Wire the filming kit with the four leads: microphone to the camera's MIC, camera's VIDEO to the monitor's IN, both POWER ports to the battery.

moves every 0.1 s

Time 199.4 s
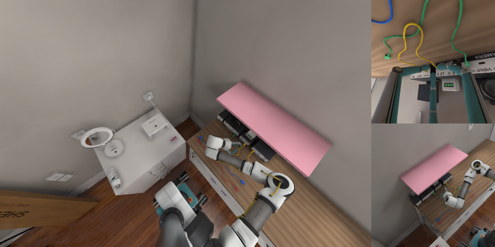C562 R599734322576564505524464590020t500482699i515509700m488507700e602657254

R511499467499525501500e498482503
R512499467499524501500e499481501
R512499467499524501500e499480500
R513499468499524501500e498476500
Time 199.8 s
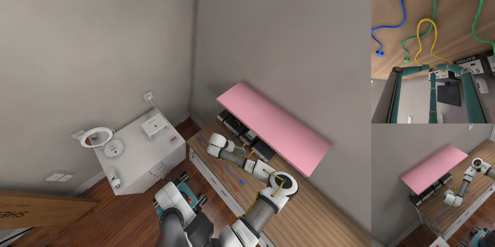C562 R603734310574565485547465581020t500482699i515509700m488507700e601651255

R513500468499525501500e497473500
R514502468500525501500e495470501
R514502468500525502500e495471500
R514503467500525501500e500480495
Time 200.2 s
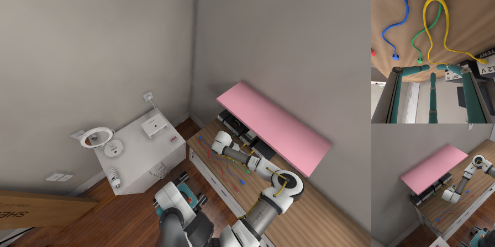C562 R607735298566566465568466565020t500482699i515509700m488507700e600642255

R513504467500524501500
R512506470500522501500
R510506474499519501500
R507505480499514501500
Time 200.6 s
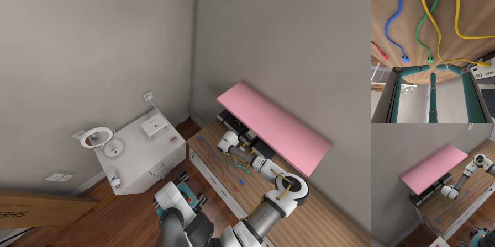C562 R610737288556567451581467549020t500482699i515509700m488507700e602640252

R504504486500510501500
R502502491500506500500
hold
hold
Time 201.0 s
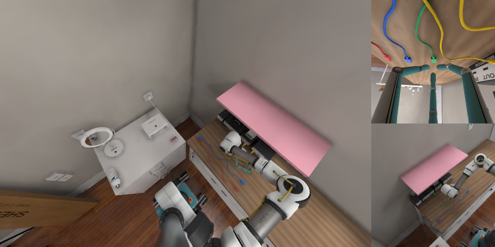C562 R611738284551567446585468541020t500482699i515509700m488507700e603642250

hold
hold
R501503497500497500500
R503508495500494500500
R504514492500492500500
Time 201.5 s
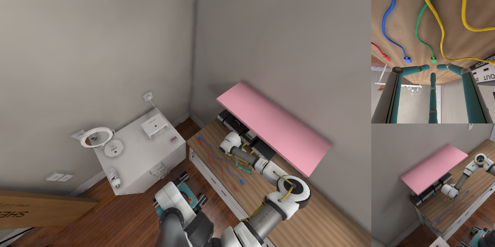C562 R612739284552567447585468542020t500482699i515509700m488507700e604642249

R504517493500491500500
R503516494500493500500
R502514496
R500512498
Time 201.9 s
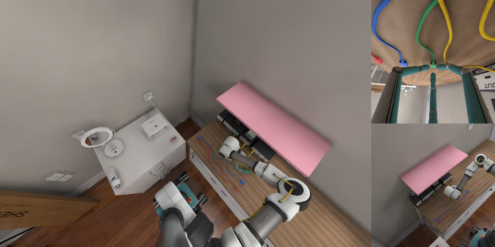C562 R614745282557567452581468550020t500482699i515509700m488507700e605644248

R500510499500499500500
R499506500
hold
Ri502499500
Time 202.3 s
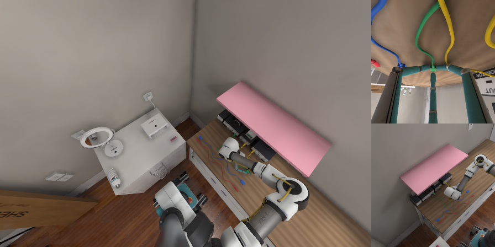C562 R614747282557567452580468550019t500483699i514509699m488507700e606646248

Rt500500501i504499500
Ri505498500
Rt500499502i507498501
Rt500516497i483488493
Rt500517495i483488493
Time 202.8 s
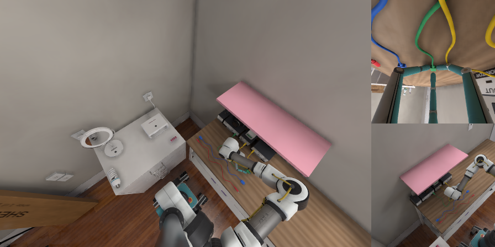C562 R614747282557567452580468550017t500485700i514508698m488507700e606646248

Ri485489493
Rt500511496i489485494
Ri492483495
hold
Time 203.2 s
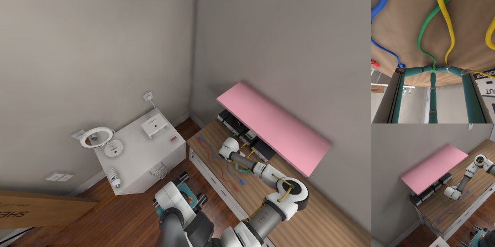C562 R614748282557567452580468550014t500488699i510511698m488507700e605646248

Ri492484495
hold
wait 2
R499495500
R499491501500499500500e499493500
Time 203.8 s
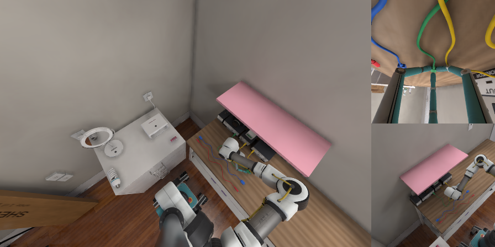C562 R614747282557567452580468550014t500488699i510510698m488507700e605646248

R497481505500495500500
R495474511500490500500
R491475518500484500500
R489480523500479499500
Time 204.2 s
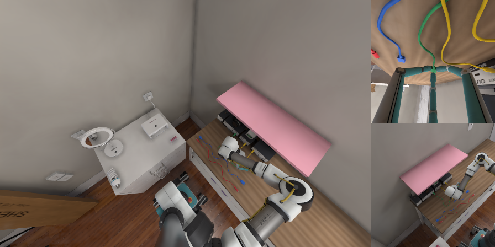C562 R613741285561567458575468557014t500488699i510510698m488507700e605641248

R487487525500476499500
R486491525500475499500
R484495525500475500500e494489505
R483496524500475500500
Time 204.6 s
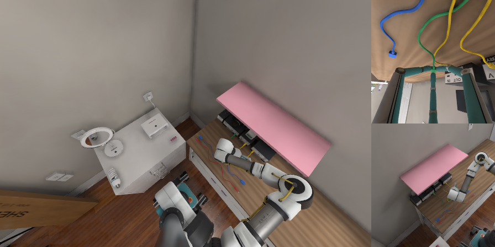C562 R609738295571567478555468577014t500488699i510510698m488507700e603638250

R483497524500475500500
R484498523500475500500
R484499524500474500500
R485499524500474500500
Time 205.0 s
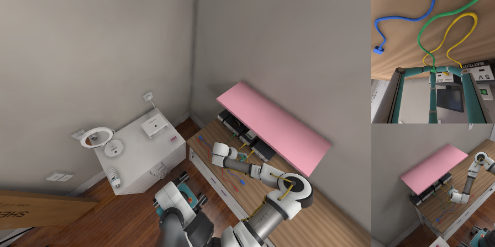C562 R605738303574567496534468588014t500488699i510510698m488507700e601635251

R486499525500474500500
R488500525501474500500e506501492
R490501526501474500500e514513485
R493502527501474500500e521525478
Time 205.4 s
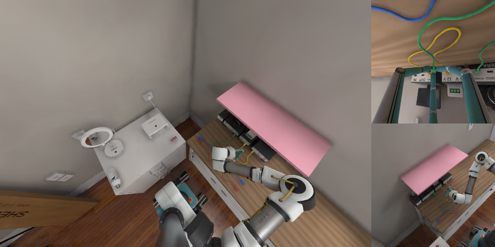C562 R601738314572567520504467594014t500488699i510510698m488507700e603635249

R498503529500475500500e525534473
R503504531500475500500e524538471
R510505533500478499500e522535471
R515506532501481499500e518532473
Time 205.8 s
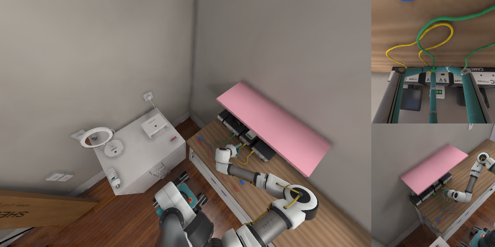C562 R602739326564567538479468592014t500488699i510510698m488507700e610645241

R516505527501487499500e513529479
R515504520501492500500e509521484
R510503512
R505501506
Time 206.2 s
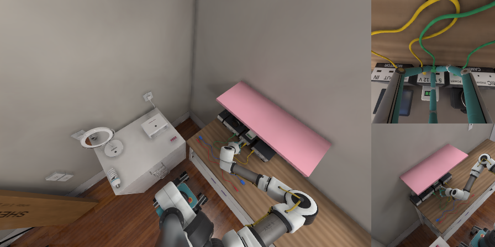C562 R606741332560567544471467590014t500488699i510510698m488507700e613653236

hold
hold
hold
R497498503498499499500
R496497507496498498500
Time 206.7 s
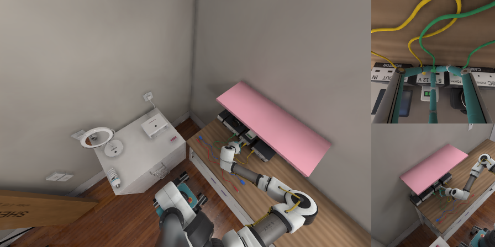C562 R606741333560567544470468590014t500488699i510510698m488507700e613653236

R496496510495497498500
R497496511495498498500
R499496510496498499500
R500497508497499499500
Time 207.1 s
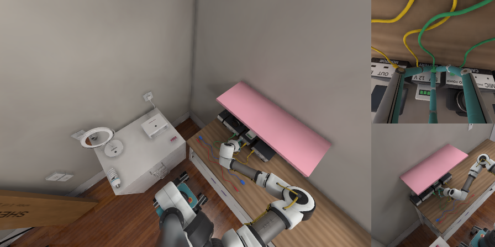C562 R606741336560568542467473591014t500488699i510510698m488507700e611651239

R500498505
hold
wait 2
R499499501
R500499501
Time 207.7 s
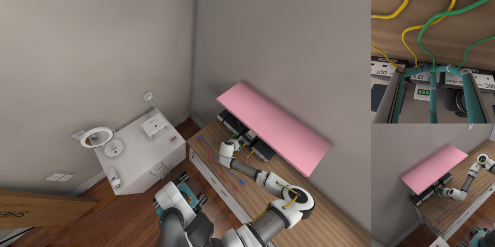C562 R606741337560568541467474591014t500488699i510510698m488507700e611651241

R501499502
R502499502
hold
hold
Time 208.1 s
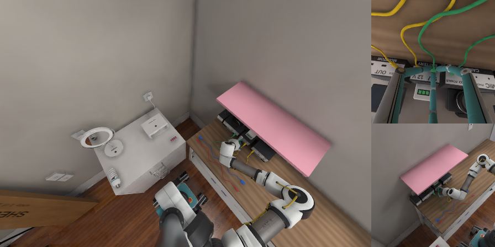C562 R607741338560568541467474591014t500488699i511510698m488507700e611651240

hold
R501499501502502501500
R503499502504504503500
R504499503505506504500
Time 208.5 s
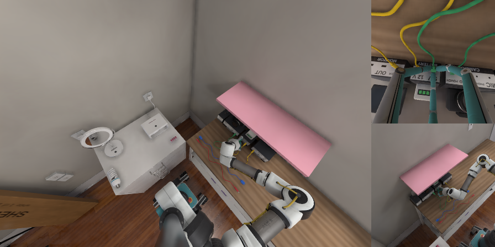C562 R607741338560568542468472591014t500488699i511509698m488507700e611652240

R505499503505507504500
R504498503504505502500
R503498502
hold
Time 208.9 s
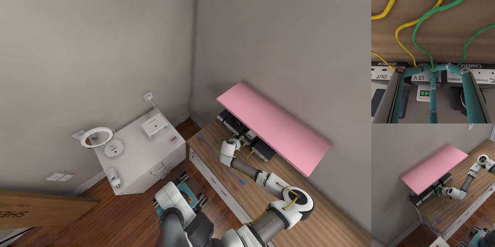C562 R608741338560569541475467591015t500487699i514507698m488507700e611653240

hold
Rt500514497i487493498m502499500
R502499502t500525491i476487490
Ri476487489
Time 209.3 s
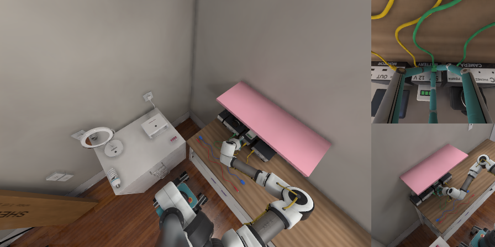C562 R608741339560569541475467591013t500491699i512511699m490506700e612654240

Rt500520492i478480488
Rt500516494i484475489
Ri485474489
hold
